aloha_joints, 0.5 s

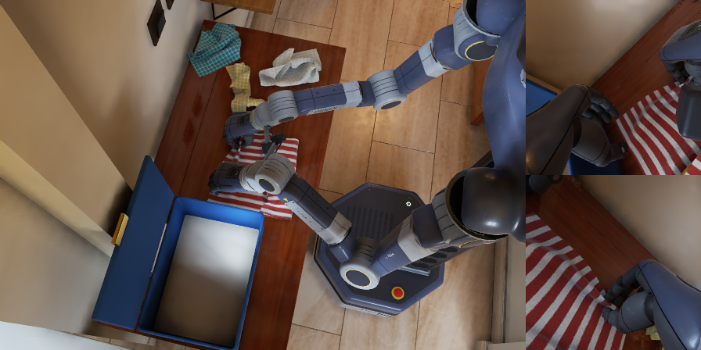R joints -7 29 -24 70 -3 -62 24, 579 -22 15, 1 1 -100, 99 14 1, 6, tips 15 34 124, 21 54 126, 4 57 125, -13 50 122, -28 57 110. L joints 23 30 -42 93 12 -79 14, 551 134 103, -1 0 -100, -99 14 1, 39, tips 15 -20 124, 21 -74 125, 4 -74 125, -13 -75 122, -28 -77 109. Torso joints 618. Base. Camera 402 538 1233, 7 -37 -93, -97 -23 2
[0.407, 0.524, -0.726, 1.619, 0.213, -1.385, 0.246, 0.40, 0.015, -0.020, 0.124, 0.021, -0.074, 0.125, 0.004, -0.074, 0.125, -0.013, -0.075, 0.122, -0.028, -0.077, 0.109, -0.117, 0.505, -0.418, 1.224, -0.049, -1.080, 0.420, 0.07, 0.015, 0.034, 0.124, 0.021, 0.054, 0.126, 0.004, 0.057, 0.125, -0.013, 0.050, 0.122, -0.028, 0.057, 0.110, 0.618, 0.000, 0.000, 0.000]

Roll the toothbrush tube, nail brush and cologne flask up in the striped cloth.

[0.407, 0.525, -0.725, 1.618, 0.214, -1.385, 0.247, 0.40, 0.015, -0.020, 0.124, 0.021, -0.073, 0.125, 0.004, -0.074, 0.125, -0.013, -0.075, 0.122, -0.028, -0.077, 0.109, -0.114, 0.491, -0.420, 1.234, -0.052, -1.086, 0.419, 0.00, 0.015, 0.042, 0.124, 0.021, 0.047, 0.125, 0.004, 0.047, 0.125, -0.013, 0.047, 0.122, -0.028, 0.049, 0.110, 0.618, 0.000, 0.000, 0.000]
